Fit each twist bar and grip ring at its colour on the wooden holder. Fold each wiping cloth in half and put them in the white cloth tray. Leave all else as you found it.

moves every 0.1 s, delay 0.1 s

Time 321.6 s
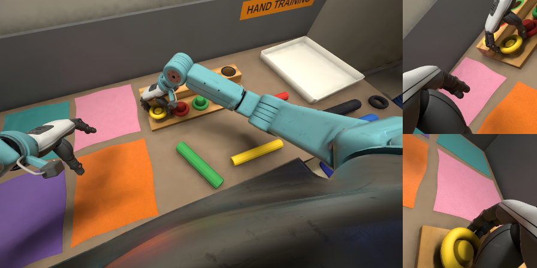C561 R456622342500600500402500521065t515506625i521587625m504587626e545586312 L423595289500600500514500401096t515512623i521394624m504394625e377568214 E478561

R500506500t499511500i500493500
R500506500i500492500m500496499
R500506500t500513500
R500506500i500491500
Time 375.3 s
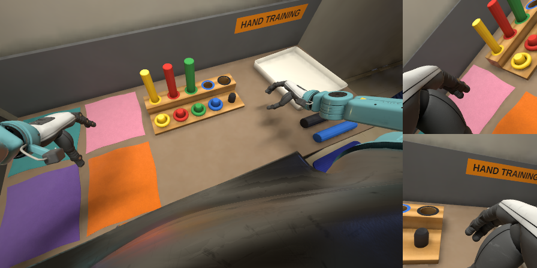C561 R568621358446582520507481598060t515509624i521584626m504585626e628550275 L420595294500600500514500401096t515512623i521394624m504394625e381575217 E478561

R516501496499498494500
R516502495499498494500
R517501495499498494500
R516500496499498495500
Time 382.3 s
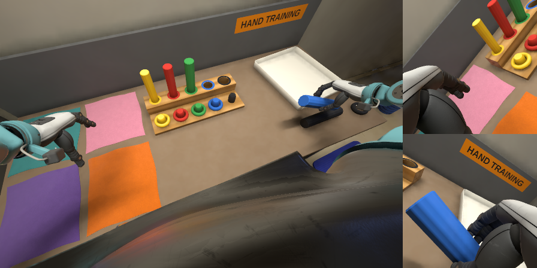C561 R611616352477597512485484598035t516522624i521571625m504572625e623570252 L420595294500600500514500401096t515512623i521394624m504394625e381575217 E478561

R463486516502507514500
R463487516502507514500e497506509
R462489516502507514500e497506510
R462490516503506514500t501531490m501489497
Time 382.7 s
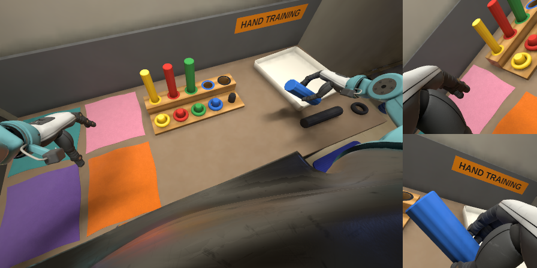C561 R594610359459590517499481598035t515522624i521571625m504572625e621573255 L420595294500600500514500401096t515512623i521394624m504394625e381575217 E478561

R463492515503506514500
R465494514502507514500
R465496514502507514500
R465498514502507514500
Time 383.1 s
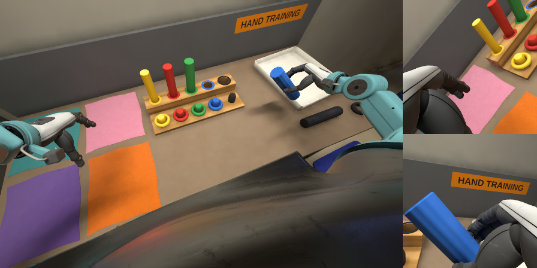C561 R577607365444579524512479597035t513522624i521571625m504572626e618578260 L420595294500600500514500401096t515512623i521394624m504394625e381575217 E478561

R464500514502507514500
R464500513502507514500
R464500513502506515500t505530490m500488496
R465500513502506514500
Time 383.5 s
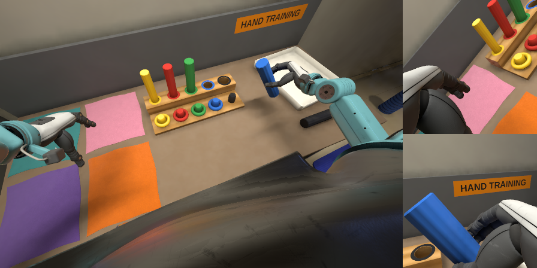C561 R561606371432565532526481595035t513522624i521571625m504573626e607590264 L420595294500600500514500401096t515512623i521394624m504394625e381575217 E478561

R465501513502507514500
R464501513502507514500
R463501513502507514500
R463500513502507514500
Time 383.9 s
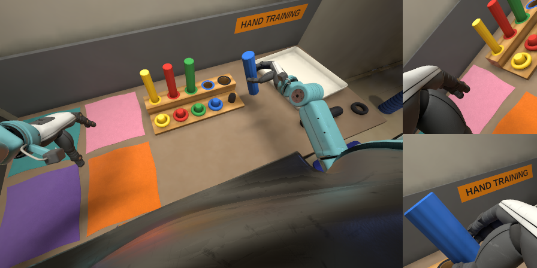C561 R546606377423549541539486591035t514522624i521571625m504572626e590602266 L420595294500600500514500401096t515512623i521394624m504394625e381575217 E478561

R464500513502507514500
R463501513502507514500e455510506
R464501514502507513500e462506507
R463502515502506512500e461503509
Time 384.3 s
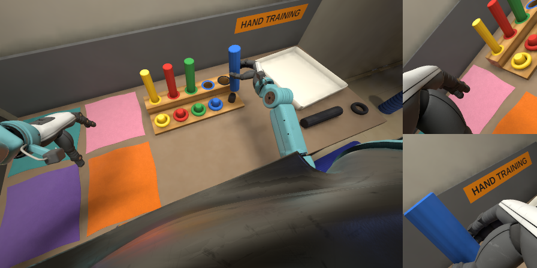C561 R530606383419531550550493586035t514522624i521571625m504572626e569609268 L420595294500600500514500401096t515512623i521394624m504394625e381575217 E478561

R462503516502505511500
R465504517501503508500
R471505517t506531490
R478505515
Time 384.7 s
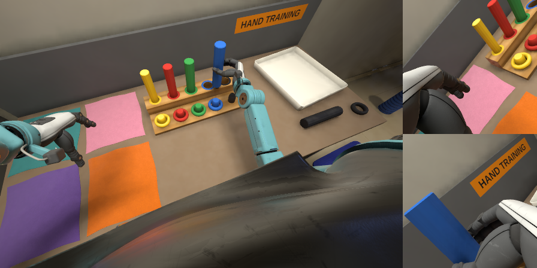C561 R514607390419517556557500582035t514522624i521571625m504572626e552610273 L420595294500600500514500401096t515512623i521394624m504394625e381575217 E478561

R485504511
R492502505
hold
hold
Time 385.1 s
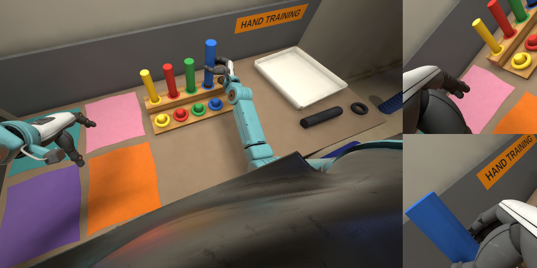C561 R506609395419517556557500582035t515521624i521571625m504572625e546608277 L420595294500600500514500401096t515512623i521394624m504394625e381575217 E478561

hold
hold
R499501500
R499504500
R499505500
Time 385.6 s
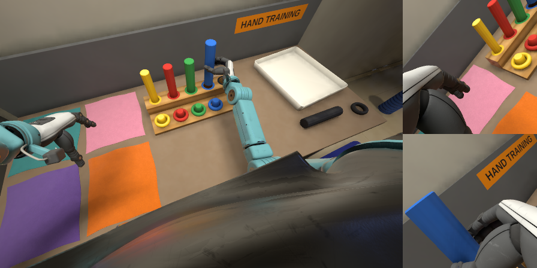C561 R506609395419517556557500582035t515521624i521571625m504572625e546608277 L420595294500600500514500401096t515512623i521394624m504394625e381575217 E478561

R499505499
R499505499
R500505500
R501505500
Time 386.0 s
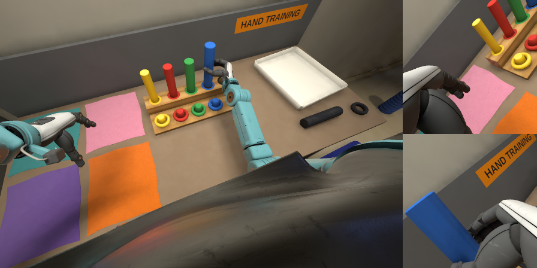C561 R506611395419517556557500582035t515521624i521571625m504572625e546608277 L420595294500600500514500401096t515512623i521394624m504394625e381575217 E478561

R500505500
R500505500
R500505500
R500505500
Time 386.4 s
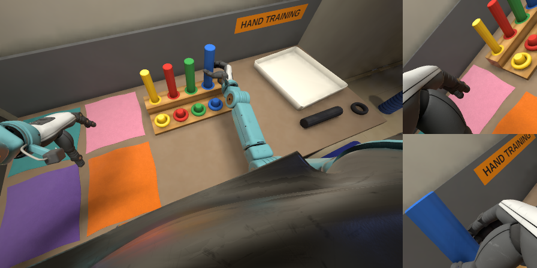C561 R506614395419517556557500582035t515521624i521571625m504572625e547608278 L420595294500600500514500401096t515512623i521394624m504394625e381575217 E478561

R500505499
R500505499
R500505500
R500505500
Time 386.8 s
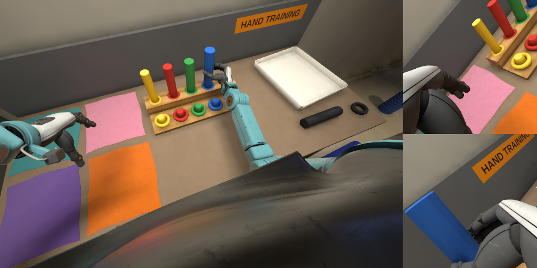C561 R506616395419517556557500582035t515521624i521571625m504572625e548608278 L420595294500600500514500401096t515512623i521394624m504394625e381575217 E478561

R500504500
R500505500
R500505500
R500505500
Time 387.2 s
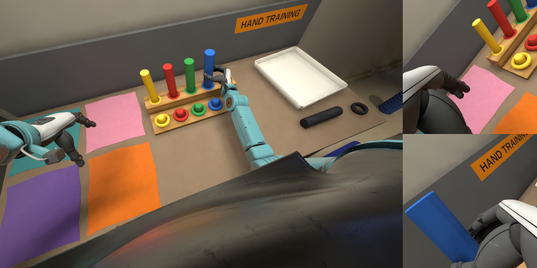C561 R506618395419517556557500582035t515521624i521571625m504572625e548608278 L420595294500600500514500401096t515512623i521394624m504394625e381575217 E478561

R500505500
R500505500
R500505500
R500505499
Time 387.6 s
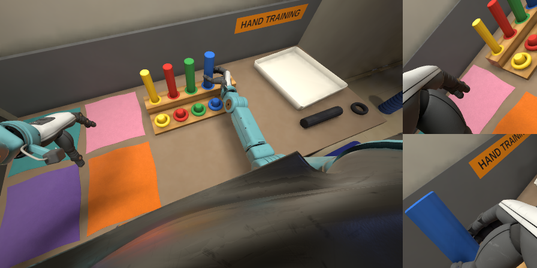C561 R506621395419517556557500582035t515521624i521571625m504572625e549608279 L420595294500600500514500401096t515512623i521394624m504394625e381575217 E478561

R500505499
R500505500
R500506500t503531490
hold
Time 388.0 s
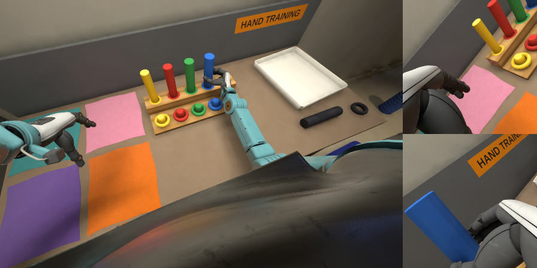C561 R506623395419517556557500582035t516521624i521571625m504572625e550608280 L420595294500600500514500401096t515512623i521394624m504394625e381575217 E478561

R500499500
hold
hold
R501500499
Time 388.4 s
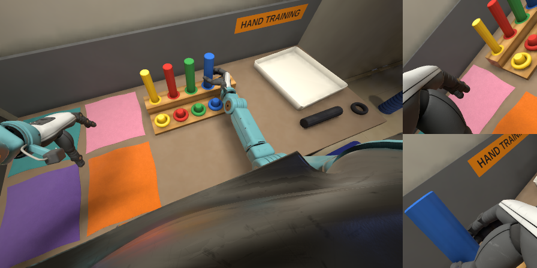C561 R506623395419517556557500582035t516521624i521571625m504572625e550608279 L420595294500600500514500401096t515512623i521394624m504394625e381575217 E478561

hold
hold
Rt501518496i500489497m501494498
Rt500502500i500499500m500499500
Rt500499500i500501500m500501500
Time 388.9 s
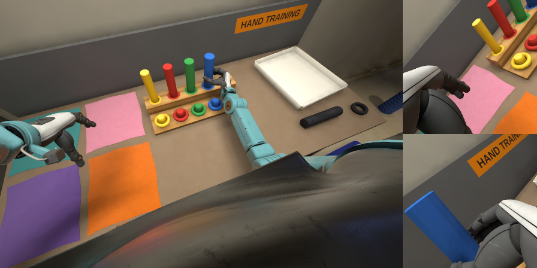C561 R506623395419517556557500582035t516521624i521571625m504572625e550608279 L420595294500600500514500401096t515512623i521394624m504394625e381575217 E478561

Rt500499500i500501500m500501500
Rt500499500i500502500m500502500
Rt500499500i500502500m500502500
Rt500493500i500508500m500508500
Rt500487499i500512500m500512500
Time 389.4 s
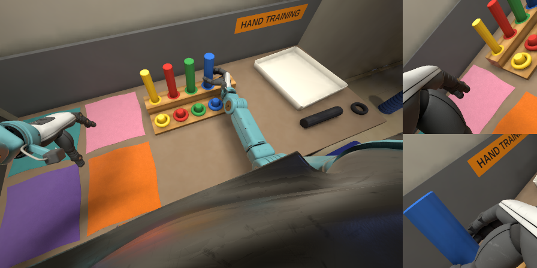C561 R506623395419517556557500582042t516517625i521575626m504575626e550608279 L420595294500600500514500401096t515512623i521394624m504394625e381575217 E478561

Ri500511500m500511500
Rt500493500
hold
Rt500500501
Rt500501500
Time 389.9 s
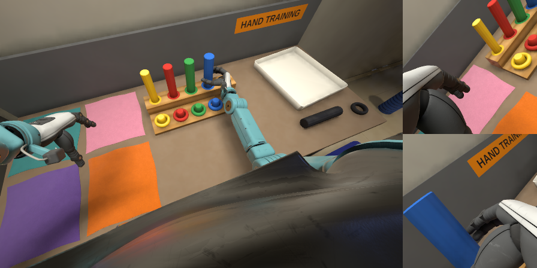C561 R506623395419517556557500582067t515505625i521587626m504587626e550608279 L420595294500600500514500401096t515512623i521394624m504394625e381575217 E478561

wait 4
Re492500498
hold
R504499496
R513496491
